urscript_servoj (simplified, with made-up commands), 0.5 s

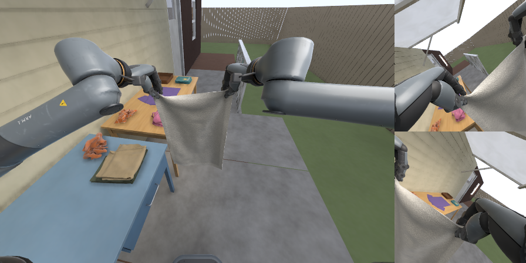R joints 93 88 -76 135 55 -53 78, 564 -100 1409, 34 18 -92, 91 19 38, 0, tips 14 37 124, 24 50 125, 6 50 126, -13 48 121. L joints 46 72 -23 135 52 -71 57, 561 140 1408, 36 -18 -92, -90 20 -39, 0, tips 18 -37 124, 24 -54 126, 6 -51 126, -13 -47 121. Torso joints 862. Base. Head 0 43. Camera 131 0 1622, 73 0 -68, 0 -100 0
right: servoj([1.6235, 1.5281, -1.3328, 2.3649, 0.9519, -0.9227, 1.3639])
right: rq_move(255)
right: set_thumb([0.014, 0.037, 0.124])
right: set_index([0.024, 0.050, 0.125])
right: set_middle([0.006, 0.050, 0.126])
right: set_ring([-0.013, 0.048, 0.121])
left: servoj([0.7974, 1.2498, -0.4066, 2.3503, 0.9130, -1.2355, 0.9984])
left: rq_move(255)
left: set_thumb([0.018, -0.037, 0.124])
left: set_index([0.024, -0.054, 0.126])
left: set_middle([0.006, -0.051, 0.126])
left: set_ring([-0.013, -0.047, 0.121])
set_torso([0.862])
set_base([0.000, 0.000, 0.0000])
set_head([-0.0003, 0.7499])

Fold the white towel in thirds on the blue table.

right: servoj([1.6217, 1.5217, -1.3352, 2.3551, 0.9519, -0.9197, 1.3604])
right: set_thumb([0.020, 0.068, 0.110])
right: set_index([0.022, 0.032, 0.116])
right: set_middle([0.006, 0.039, 0.120])
right: set_ring([-0.012, 0.049, 0.121])
left: servoj([0.8029, 1.2441, -0.4148, 2.3405, 0.9110, -1.2339, 0.9939])
left: set_thumb([0.020, -0.067, 0.110])
left: set_index([0.022, -0.035, 0.116])
left: set_middle([0.006, -0.040, 0.120])
left: set_ring([-0.013, -0.048, 0.121])
set_base([-0.085, 0.000, 0.0017])
